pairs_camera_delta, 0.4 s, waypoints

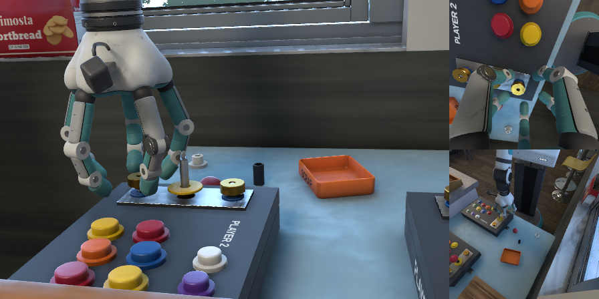R -101 24 551, 5 96 29, -61 -20 77, 59, tips 0 -39 147, 35 -12 146, 21 29 146, -21 30 147, -35 -11 146. Base. Camera 1050, -5 -96 -28

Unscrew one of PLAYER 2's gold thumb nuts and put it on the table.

position x=+10 y=+1 z=-4 rotation rx=-0.3 ry=-3.3 rz=-1.4 grip=-2 thumb thumb_x=+0 thumb_y=+3 thumb_z=+0 index index_x=+0 index_y=+0 index_z=+0 middle middle_x=-1 middle_y=+0 middle_z=+0 ring ring_x=+0 ring_y=-1 ring_z=+0 little little_x=+1 little_y=+0 little_z=+0 | base forward=+0 left=+0 turn_left=+0.0
